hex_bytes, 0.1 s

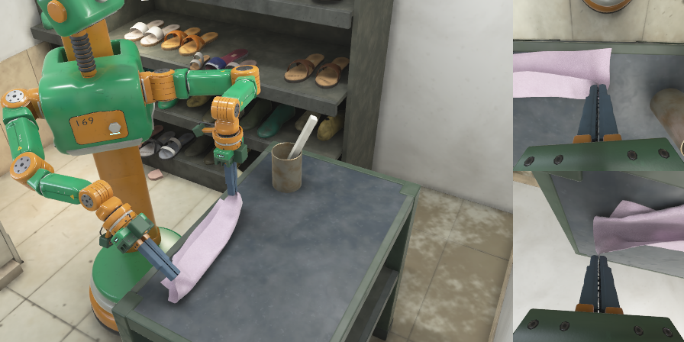R -209 802 685, 68 57 -45, 47 13 87, 1. L -93 798 946, 0 100 -3, 41 3 91, 2. Camera 877, -3 62 79, 100 4 0

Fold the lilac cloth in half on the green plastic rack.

800800800800800800FE9800800800800800800FFF
